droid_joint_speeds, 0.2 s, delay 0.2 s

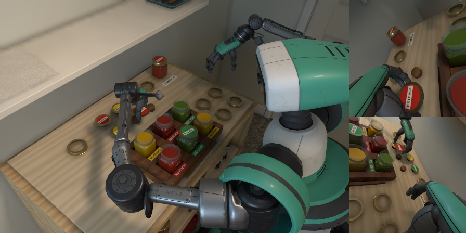R joints 85 94 -52 115 113 -70 -23, 464 -333 187, 0 0 -100, 70 71 0, 89, tips 15 -6 125, 24 99 126, 6 99 126, -10 40 66, -22 39 59. L joints 94 30 -74 84 85 -60 -11, 623 4 95, 3 -4 -100, -50 87 -5, 61, tips 15 -9 124, 24 -86 125, 6 -85 125, -10 -40 64, -21 -39 58. Torso joints 135. Base. Camera 76 574 812, 41 -60 -69, -81 -59 4

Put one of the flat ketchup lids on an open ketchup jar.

[0.00, 0.01, 0.00, 0.01, 0.01, 0.01, 0.00, 0.07, 0.000, 0.000, 0.000, 0.000, 0.000, 0.000, 0.000, 0.000, 0.000, 0.000, 0.000, 0.000, 0.000, 0.000, 0.000, 0.10, 0.34, 0.07, 0.81, -0.05, -0.14, 0.56, 0.39, 0.000, 0.000, 0.000, 0.000, 0.000, 0.000, 0.000, 0.000, 0.000, 0.000, 0.000, 0.000, 0.000, 0.000, 0.000, 0.001, 0.000, 0.000, 0.00]
